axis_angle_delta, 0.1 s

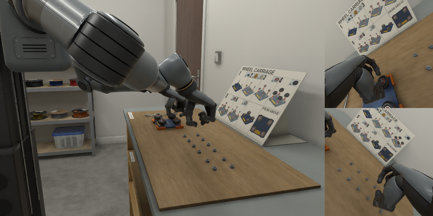R 510 -110 998, 0 0 -100, 98 19 0, 8, tips 17 29 108, 25 64 109, 6 43 75, -13 40 66. L 504 165 955, -1 0 -100, -98 -22 1, 7, tips 18 -29 107, 25 -63 109, 6 -44 75, -13 -40 67. Base. Camera 243 -835 1243, 19 95 -23, 98 -19 0

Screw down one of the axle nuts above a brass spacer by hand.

right position: 0.0 0.1 0.0; gripper: 0.9; thumb: -0.1 -0.1 0.0; index: -0.1 0.0 0.0; middle: 0.0 0.0 0.0; ring: 0.0 0.0 0.0
left position: -1.1 0.1 1.3; rotation: 0.05 -0.02 1.00 5.4; thumb: 0.0 0.0 0.0; index: 0.0 0.0 0.0; middle: 0.0 0.0 -0.1; ring: 0.0 0.0 -0.1
base: 0.0 0.0 0.0
